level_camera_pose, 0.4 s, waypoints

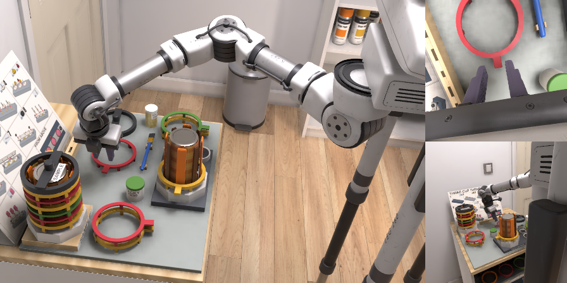R -213 916 1011, 5 96 29, 98 0 -17, 29. Base. Camera 1005, 5 64 76, 100 -8 0
R447729503505596529598500483029 B500500500

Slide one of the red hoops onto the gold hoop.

R447744503505596529599500483029
